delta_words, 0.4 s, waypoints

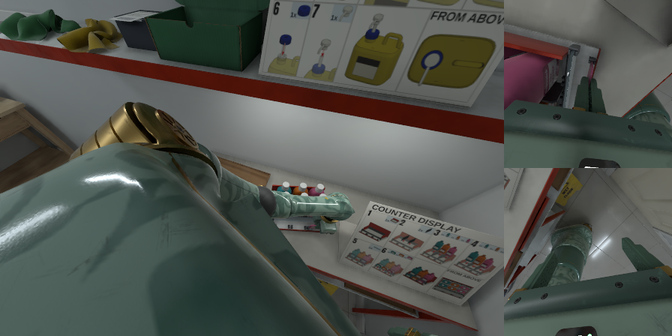R 399 604 -113, 0 100 0, 55 0 -84, 110. L 286 727 259, -1 100 4, -6 4 -100, 2. Base. Head 57 51. Camera 791, 0 78 62, 100 0 0

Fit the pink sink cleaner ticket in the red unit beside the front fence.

R right 0 L down 11 close 2 B500500500 E500500
